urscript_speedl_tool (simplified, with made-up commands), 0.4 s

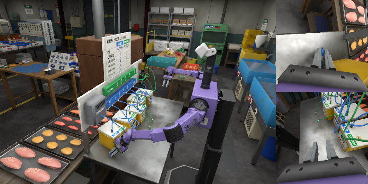R 306 701 1645, -35 64 -68, -89 -1 45, 28. L -159 902 881, -64 77 -6, -62 -47 63, 12. Base. Camera 929, 1 43 90, 100 -3 0

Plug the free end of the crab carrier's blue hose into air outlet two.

right: speedl(in_tool([0.000, 0.000, 0.000, 0.00, 0.00, 0.00]), a=5)
right: rq_move(178)
left: speedl(in_tool([-0.004, 0.000, -0.156, 0.00, 0.00, 0.00]), a=5)
left: rq_move(254)
set_base([0.000, 0.000, 0.000])
